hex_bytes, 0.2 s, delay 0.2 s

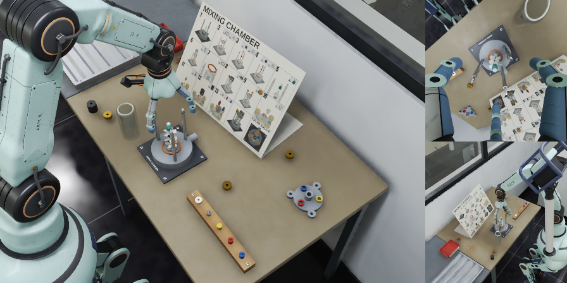R -141 1032 868, 1 100 0, 46 0 89, 128, tips 0 -72 147, 62 36 147, -62 36 148. Base. Camera 1235, -1 81 59, 100 1 0

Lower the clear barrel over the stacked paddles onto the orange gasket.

96281679080080080048380081F8097BC7D380883E7D87FC800800800
